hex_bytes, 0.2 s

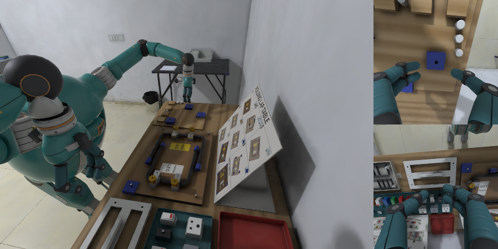R -236 325 277, 1 100 0, 21 0 98, 28, tips 0 -23 146, 12 22 146, -12 22 147. L -5 493 1028, 0 100 0, 20 0 98, 56, tips 0 37 135, 12 -36 136, -12 -36 136. Base. Camera 563, -2 55 83, 100 4 0

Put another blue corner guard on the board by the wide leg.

800800800800800800C6F8008008008008008008008008007F67F38028008008008E5800800800800800800800800800800800800
